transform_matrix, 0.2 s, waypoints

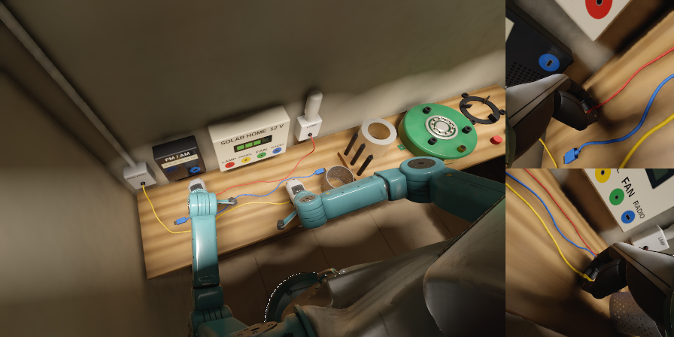R 406 20 13, 2 -17 -99, 100 -5 2, 7, tips 16 39 120, 20 61 123, 4 63 123. L 497 323 13, 1 9 -100, -99 -16 -3, 8, tips 16 -39 121, 20 -61 123, 4 -63 123. Base. Camera 118 229 821, 48 -11 -87, -27 -96 -3
right matrix: 0.056 0.998 0.016 0.406 0.985 -0.053 -0.166 0.020 -0.165 0.025 -0.986 0.013; gripper: 0.007; thumb: 0.016 0.039 0.120; index: 0.020 0.061 0.123; middle: 0.004 0.063 0.123
left matrix: 0.164 -0.986 0.013 0.497 -0.983 -0.162 0.091 0.323 -0.088 -0.027 -0.996 0.013; gripper: 0.008; thumb: 0.016 -0.039 0.121; index: 0.020 -0.061 0.123; middle: 0.004 -0.063 0.123
base: 0.000 0.000 0.000

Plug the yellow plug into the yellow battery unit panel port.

right matrix: 0.056 0.998 0.017 0.406 0.985 -0.052 -0.165 0.020 -0.164 0.026 -0.986 0.014; gripper: 0.000; thumb: 0.017 0.049 0.117; index: 0.020 0.052 0.121; middle: 0.004 0.059 0.123
left matrix: 0.164 -0.986 0.014 0.497 -0.983 -0.162 0.091 0.324 -0.088 -0.028 -0.996 0.013; gripper: 0.000; thumb: 0.016 -0.040 0.122; index: 0.020 -0.058 0.123; middle: 0.004 -0.062 0.124
